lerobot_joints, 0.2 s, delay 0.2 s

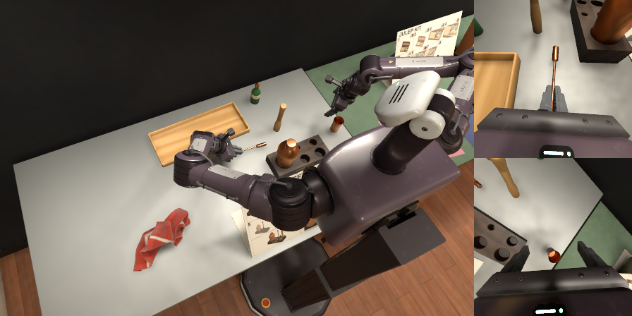R joints 106 64 -124 119 -59 -21 96, 469 -281 202, 34 -5 -94, 65 -71 27, 98. L joints 66 36 -115 65 -22 36 37, 501 113 25, -5 -71 -70, -100 7 0, 5. Torso joints 904. Base. Camera -97 488 1260, 41 -25 -88, -42 -90 6
{"right_j1.pos": 105.9, "right_j2.pos": 64.2, "right_j3.pos": -123.8, "right_j4.pos": 119.4, "right_j5.pos": -59.0, "right_j6.pos": -21.0, "right_j7.pos": 96.4, "right_grip.pos": 89, "left_j1.pos": 66.4, "left_j2.pos": 35.8, "left_j3.pos": -114.8, "left_j4.pos": 65.2, "left_j5.pos": -21.5, "left_j6.pos": 36.5, "left_j7.pos": 36.9, "left_grip.pos": 5, "t1.pos": 903.5, "forward.pos": 0.0, "left.pos": 0.0, "turn_left.pos": 0.0}

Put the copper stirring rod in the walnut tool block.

{"right_j1.pos": 106.0, "right_j2.pos": 64.2, "right_j3.pos": -123.8, "right_j4.pos": 119.4, "right_j5.pos": -59.1, "right_j6.pos": -20.9, "right_j7.pos": 96.4, "right_grip.pos": 89, "left_j1.pos": 76.1, "left_j2.pos": 38.9, "left_j3.pos": -118.2, "left_j4.pos": 74.0, "left_j5.pos": -22.3, "left_j6.pos": 37.2, "left_j7.pos": 34.2, "left_grip.pos": 0, "t1.pos": 902.9, "forward.pos": -0.2, "left.pos": 0.0, "turn_left.pos": 0.0}
